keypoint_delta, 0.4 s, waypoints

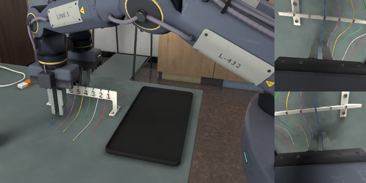R -155 343 740, 0 100 0, -96 0 28, 11. L -193 343 607, 0 100 0, 96 0 -28, 11. Base. Camera 1215, 1 43 90, 100 -2 0

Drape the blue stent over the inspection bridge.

R506446503539499488463500510 L504446494539500489462500511 B500500500
